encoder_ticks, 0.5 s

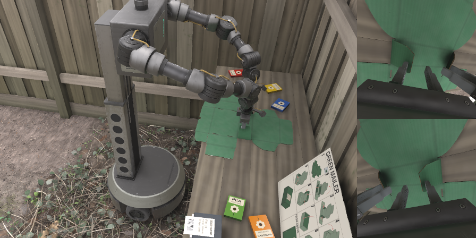R joints 75 12 -102 62 -55 5 -38, 605 -74 867, 3 30 -95, -3 -95 -30, 44. L joints 78 5 -111 56 -50 12 -36, 608 37 866, 1 -31 -95, -3 -95 31, 44. Torso joints 840. Base. Camera 503 -1369 1948, -15 75 -65, 98 20 1
2905,2185,886,2748,1420,2100,1613,44,2938,2108,786,2690,1477,2184,1637,44,840,0,0,2048

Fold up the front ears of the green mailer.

2957,2327,881,3042,1283,1980,1750,44,3007,2252,782,3004,1353,2039,1760,44,840,0,0,2048
